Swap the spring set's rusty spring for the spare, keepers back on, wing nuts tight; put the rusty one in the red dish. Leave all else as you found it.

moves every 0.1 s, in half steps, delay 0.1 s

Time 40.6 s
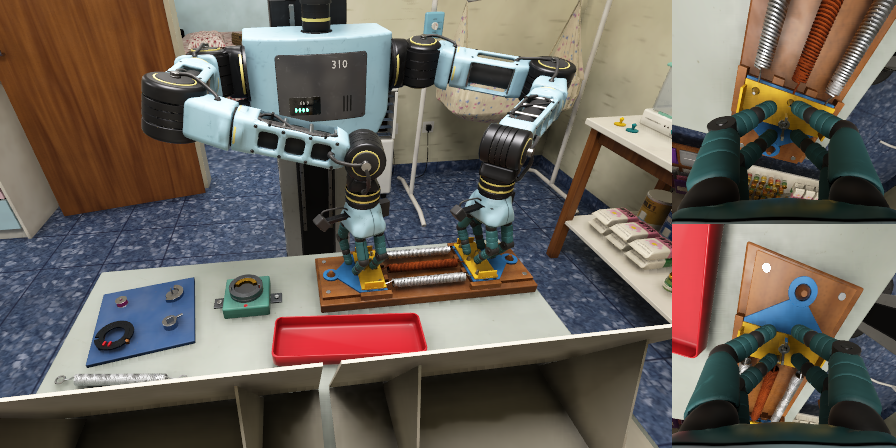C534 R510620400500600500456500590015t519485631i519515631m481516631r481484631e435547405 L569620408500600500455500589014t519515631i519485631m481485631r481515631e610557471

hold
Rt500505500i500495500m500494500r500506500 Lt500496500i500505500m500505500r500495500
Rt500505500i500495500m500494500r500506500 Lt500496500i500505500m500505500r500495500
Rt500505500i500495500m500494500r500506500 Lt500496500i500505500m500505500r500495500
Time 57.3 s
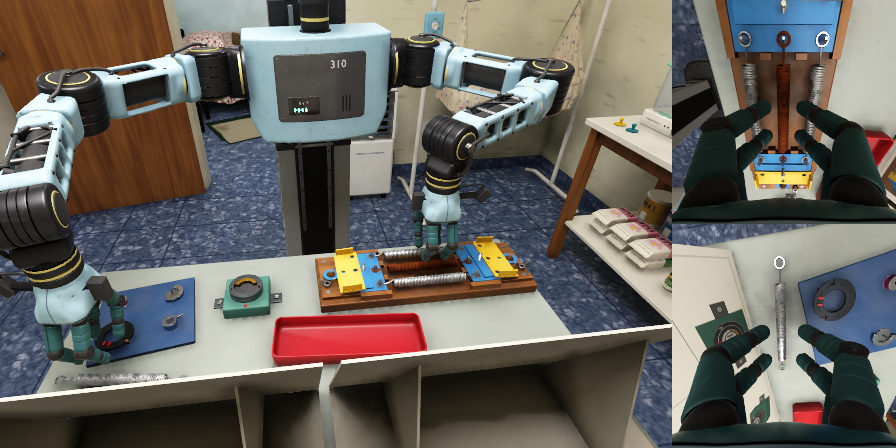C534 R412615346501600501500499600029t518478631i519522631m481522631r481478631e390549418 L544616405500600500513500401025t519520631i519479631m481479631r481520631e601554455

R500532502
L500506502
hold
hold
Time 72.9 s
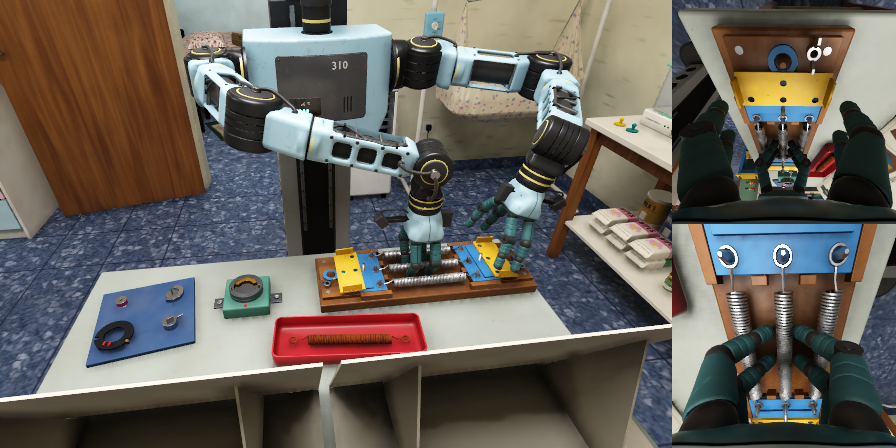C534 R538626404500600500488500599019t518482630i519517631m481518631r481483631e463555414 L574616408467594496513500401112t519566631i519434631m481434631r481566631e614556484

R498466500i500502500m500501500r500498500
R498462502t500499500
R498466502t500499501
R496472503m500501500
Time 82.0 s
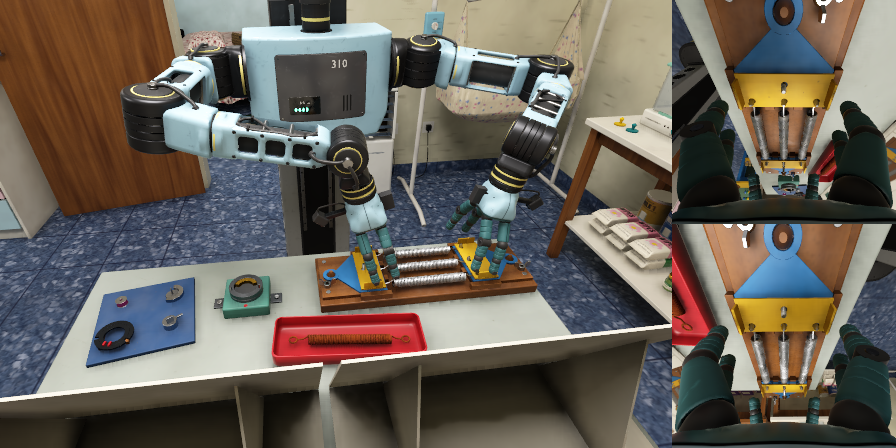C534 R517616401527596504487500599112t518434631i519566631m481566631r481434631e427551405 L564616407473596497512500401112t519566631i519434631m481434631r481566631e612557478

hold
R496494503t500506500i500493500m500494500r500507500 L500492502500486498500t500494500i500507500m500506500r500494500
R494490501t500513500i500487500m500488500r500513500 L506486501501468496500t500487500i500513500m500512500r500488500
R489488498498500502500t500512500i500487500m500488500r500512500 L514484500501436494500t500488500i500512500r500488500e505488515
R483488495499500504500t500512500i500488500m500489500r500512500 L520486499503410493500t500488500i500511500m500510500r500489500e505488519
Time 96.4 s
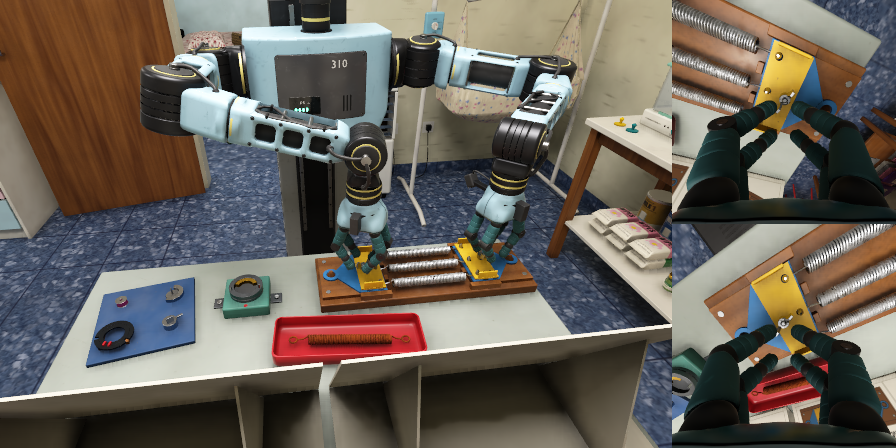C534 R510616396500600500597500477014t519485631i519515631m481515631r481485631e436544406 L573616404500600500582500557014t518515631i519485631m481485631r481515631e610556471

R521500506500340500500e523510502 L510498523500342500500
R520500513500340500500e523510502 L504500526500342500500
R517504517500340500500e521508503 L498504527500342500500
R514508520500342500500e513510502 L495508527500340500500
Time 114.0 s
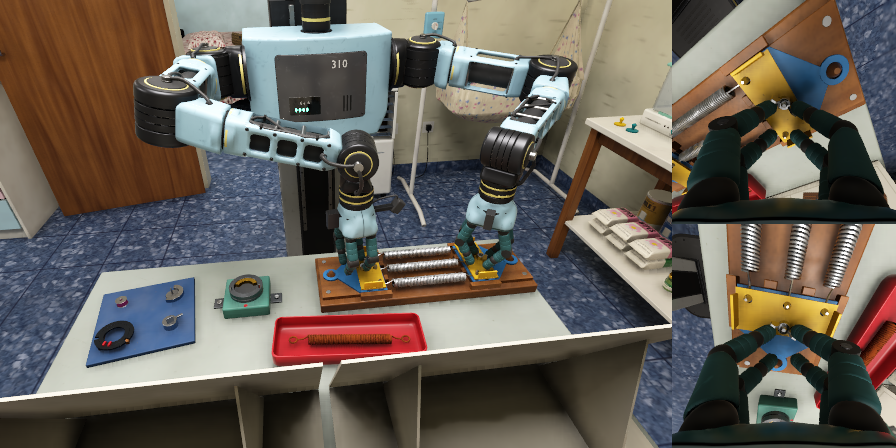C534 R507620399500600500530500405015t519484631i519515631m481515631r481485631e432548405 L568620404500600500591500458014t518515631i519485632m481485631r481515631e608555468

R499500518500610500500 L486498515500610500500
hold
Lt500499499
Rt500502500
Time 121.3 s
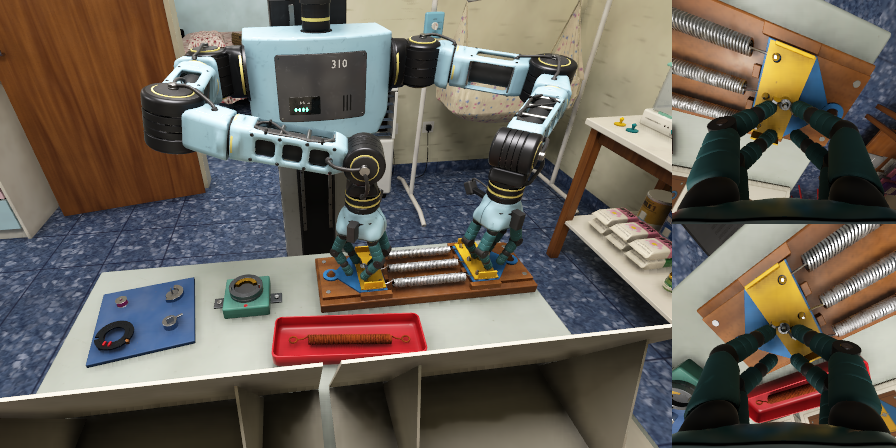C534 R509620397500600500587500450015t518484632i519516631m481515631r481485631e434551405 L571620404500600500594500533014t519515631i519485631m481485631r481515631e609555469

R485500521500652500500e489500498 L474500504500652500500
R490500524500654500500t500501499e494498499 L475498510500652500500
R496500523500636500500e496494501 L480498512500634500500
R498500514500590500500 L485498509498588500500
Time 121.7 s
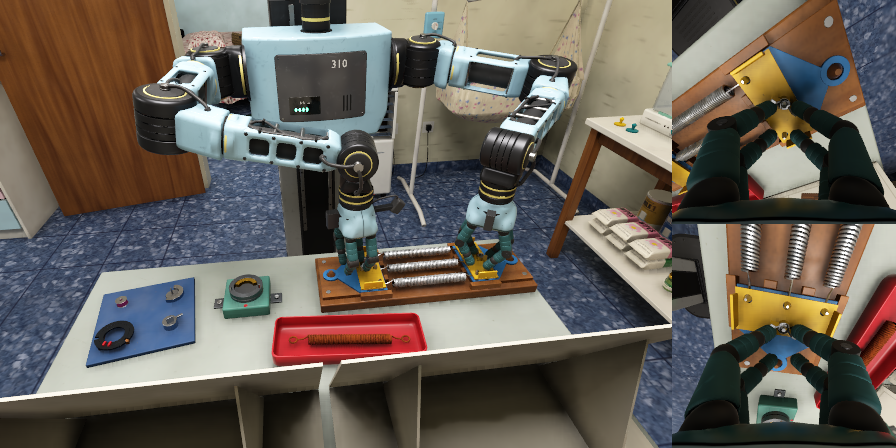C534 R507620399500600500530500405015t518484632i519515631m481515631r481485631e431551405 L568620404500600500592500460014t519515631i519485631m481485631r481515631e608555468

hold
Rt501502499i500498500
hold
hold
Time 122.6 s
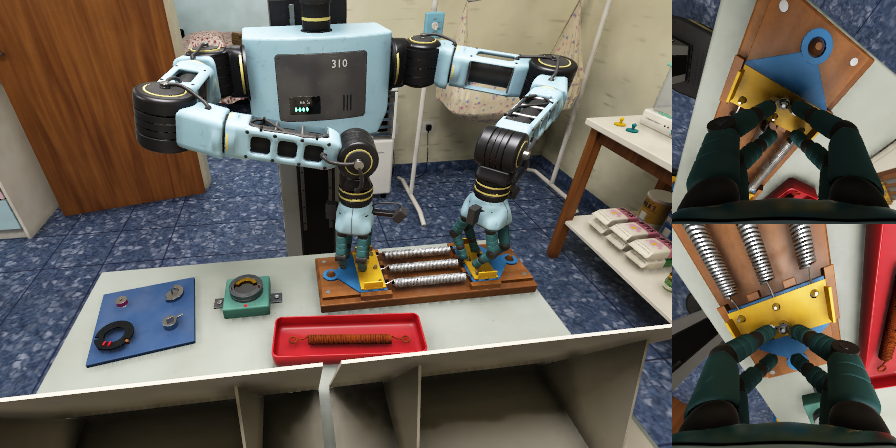C534 R507620401500600500480500402015t519484631i519515631m481515631r481485631e432550405 L566620405500600500561500421015t519515631i519484631m481485631r481515631e609555468

Li500502499
R499500504500522500500 L495500505500520500500
R502500510500558500500t500503499 L493500509500554500500
R502500514500584500500 L492500514500580500500
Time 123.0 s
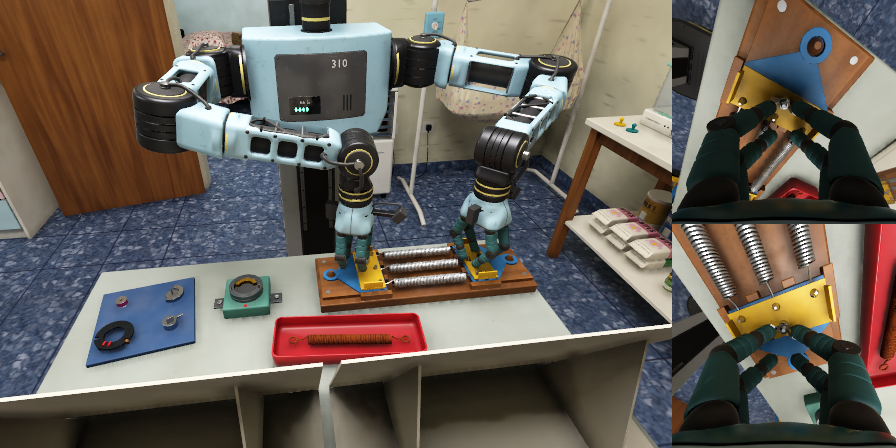C534 R507620401500600500478500402015t519484631i519515631m481515631r481485631e432550405 L566620405500600500560500420014t519515631i519484631m481485631r481515631e609555468

R505500515500592500500 L492500515500590500500
R506500513500590500500e510500498 L494500515500590500500
R508500513500588500500e510496500 L496500515500588500500
R506500509500572500500i500498500 L498500513500570500500
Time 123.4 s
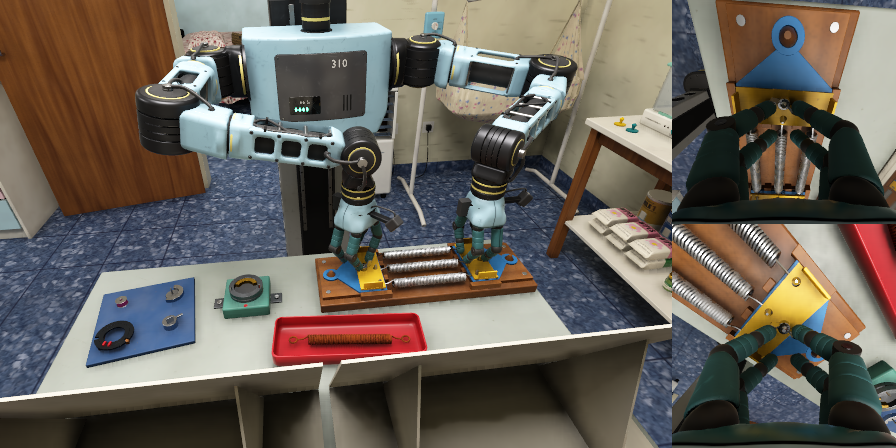C534 R508620404500600500432500427015t518485631i519516631m481515631r481485631e433551405 L566620407500600500512500401015t519515631i519484631m481485631r481515631e609555469

Rt501503499 Li500503500
R500500502500520500500
R498500502i500497499 L498500502500506500500
Lt498499500i500504499
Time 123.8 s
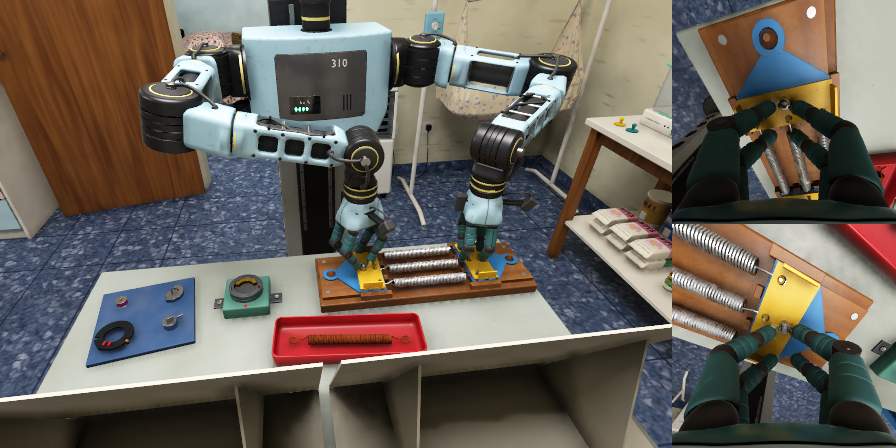C534 R509620404500600500416500446016t518485631i519516631m481515631r481485631e434550405 L566620409500600500488500401016t519516631i519484631m481485631r481515631e610555470

Ri500496499 L498500500
R496500501500496500500t501495499i500504499m500508500r500492500 L498500500500496500500t498506500i500496499m500493500r500507500
R493496497500472498500t501480499i500519499m500520500r500480500 L497496496500472500500t499521499i500481499m500481500r500519500
R491490495500448498500t501465499i500535498m500530500r500470500 L497492492500448500500t499536498i500465498m500470500r500530500
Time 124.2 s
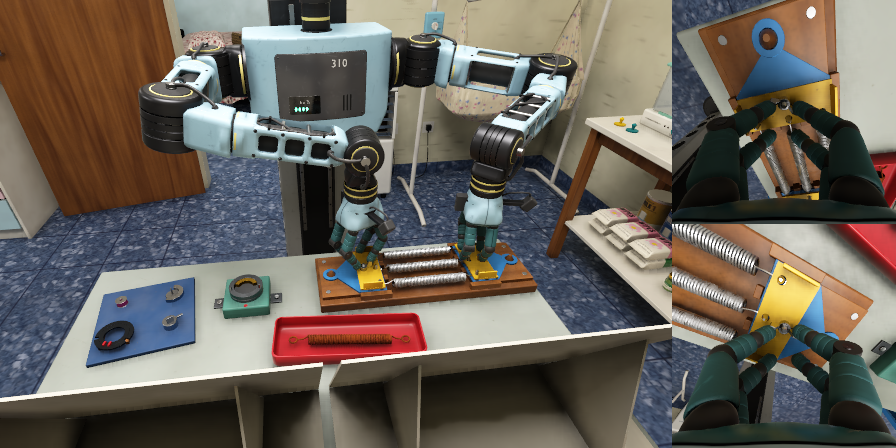C534 R509620404500600500417500445019t518483630i519517631m481518631r481481631e434550405 L566620409500600500489500401019t518518631i519483631m481482631r481518631e610555470

R489474494500434498500t501454497i500547497m500537500r500463500 L498476490500434500500t500544497i500452496m500463500r500537500
R489462496500438500500t500467500i500537499m500535500r500459499 L499462492500438498500t501532499i500464499m500466500r500534500
R492458503500456500500t499484501i500522500r500459496 L499456494500458498500t501519500i500478500m500475499r500525499e499480492
R496456503t499495501i500508501r500481497e496476501 L500454498500478500500t501508500e499480494
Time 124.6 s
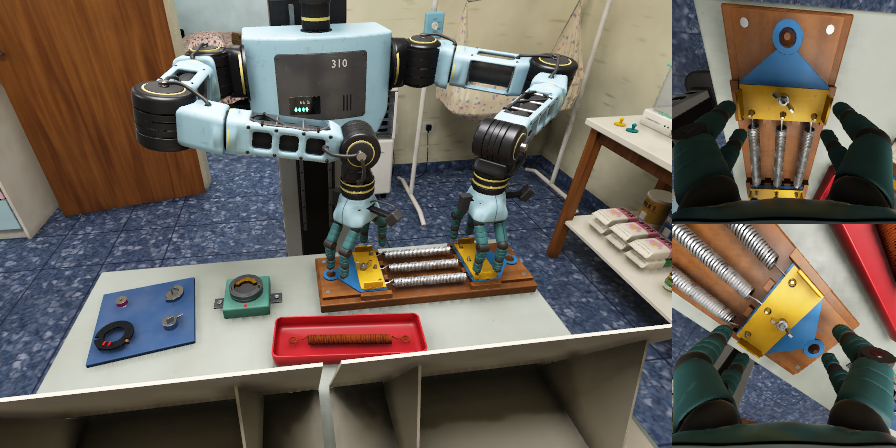C534 R508617403500600500436500423104t519439630i519558630m481553632r481450633e432550405 L566618407500600500518500402100t518559631i519442630m481448633r481552632e609555470

R494442503500490500500m500505499r500497499 L501440504500490500500i500498501
R491420508500494500500t500499500r500504501 L502420512500494500500
R481404521500492500500 L508406525500492500500t500499500
R473402535500488500500r500502500 L513402538500490500500
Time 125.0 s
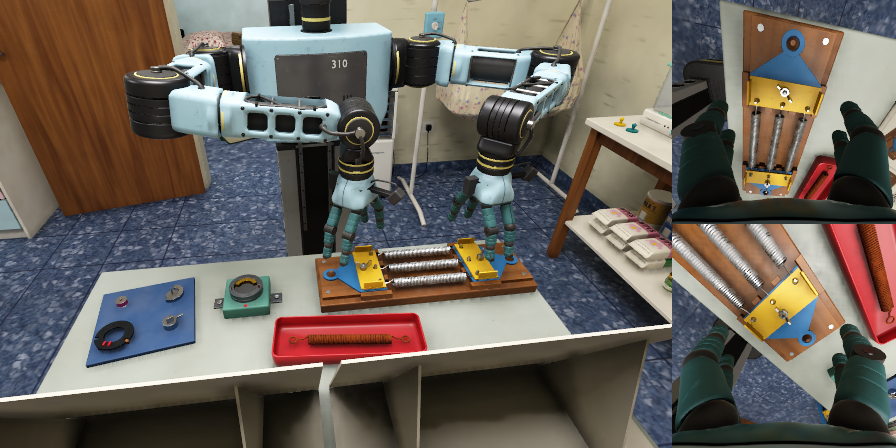C534 R507606404501600500445500416112t518434631i519567631m481566631r481433631e430545405 L566607407500600500529500404112t519567631i519434631m481434631r481566631e610551470

R467416542500488502500r500501500 L516416548502488500500
R465434543500488502500 L519434550502488500500
R468456538500490502500 L518454544502490500500
R474472529 L514470534
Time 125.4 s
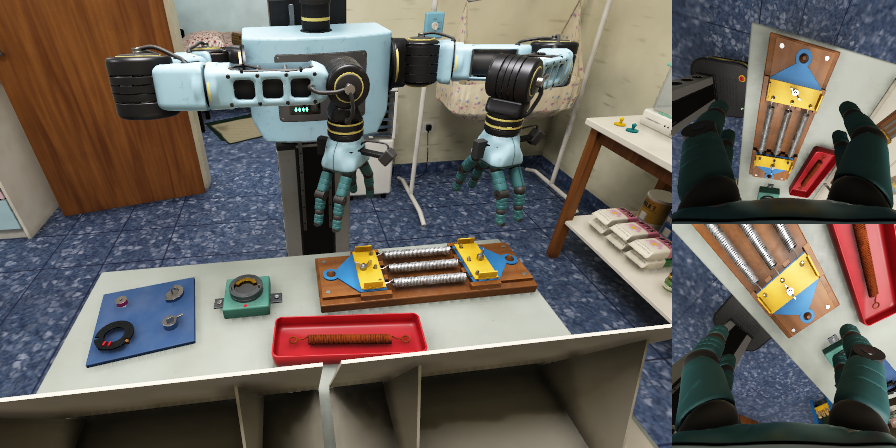C534 R502593410501600499451500413112t519434631i519566631m481566631r481434631e426539406 L569593415500600499535499406112t519566631i519434631m481434631r481566631e612548476

R483486519 L508484523502496500500
hold
L499498506
hold
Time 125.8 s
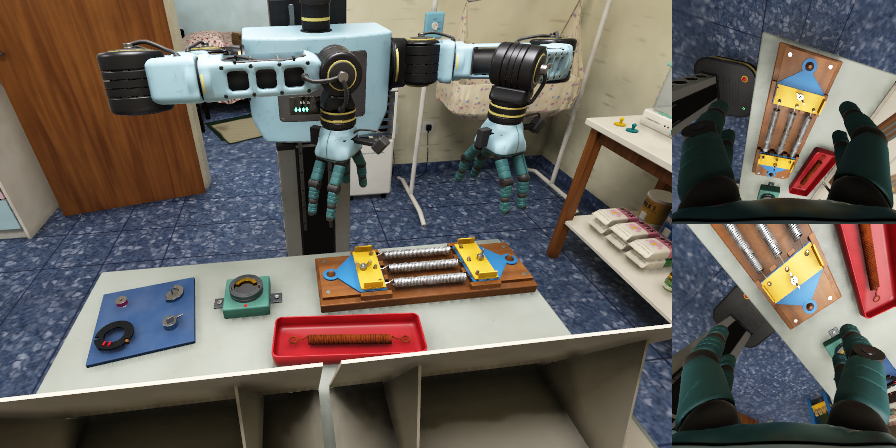C534 R499591413500600499453500412112t519434631i519566631m481566631r481434631e423537407 L571591418500600500538500407112t519566631i519434631m481434631r481566631e613547481

hold
hold
hold
hold
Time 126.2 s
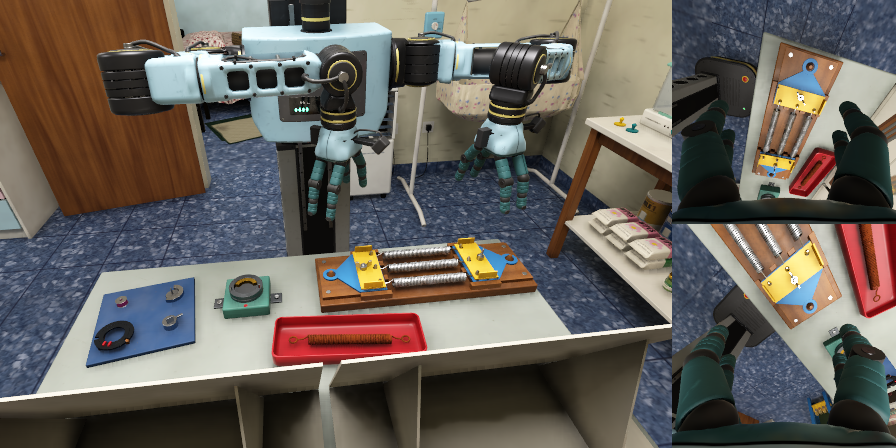C534 R499591413500600500453500412112t519434631i519566631m481566631r481434631e423537407 L571591418500600500538500407112t519566631i519434631m481434631r481566631e613547481

hold
hold
hold
hold
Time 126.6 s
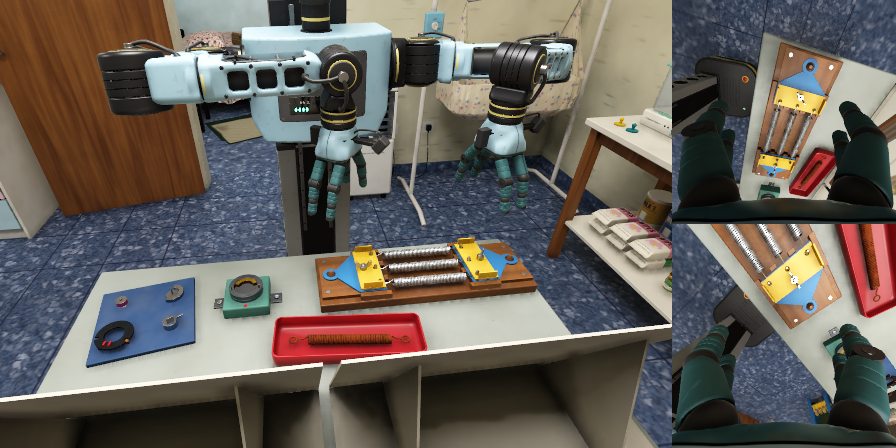C534 R499591413500600500453500412112t519434631i519566631m481566631r481434631e423537407 L571591418500600500538500407112t519566631i519434631m481434631r481566631e613547481

done
